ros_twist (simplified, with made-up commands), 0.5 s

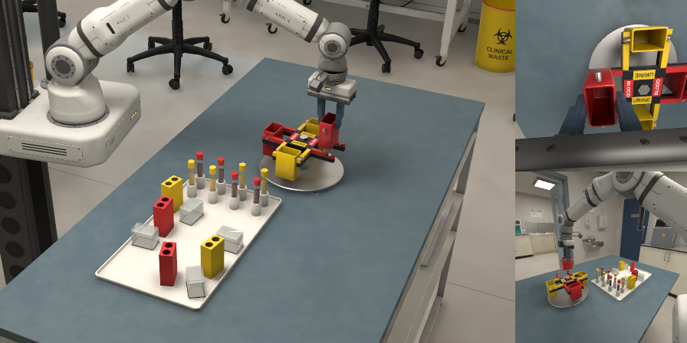R 733 32 190, 1 7 -100, -97 24 0, 35. Base. Camera 920 -1674 1093, -18 83 -53, 97 23 3

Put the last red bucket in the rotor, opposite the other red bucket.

twist: {linear: {x: 0.026, y: 0.036, z: -0.022}, angular: {x: 0.01, y: 0.00, z: -0.03}}
gripper: {position: 0.000}
cmd_vel: {linear: {x: 0.000, y: 0.000}, angular: {z: 0.000}}
